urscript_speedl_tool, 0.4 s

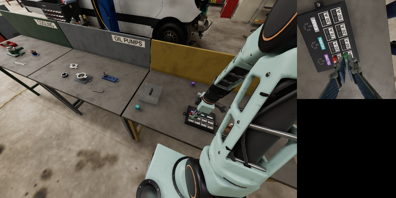R 308 593 290, 0 100 -1, -39 -1 -92, 7. Base. Camera 677, 0 81 58, 100 0 0

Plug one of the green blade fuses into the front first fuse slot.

speedl(in_tool([-0.009, 0.000, 0.004, 0.02, 0.02, 0.00]), a=5)
rq_move(255)
set_base([0.000, 0.000, 0.000])
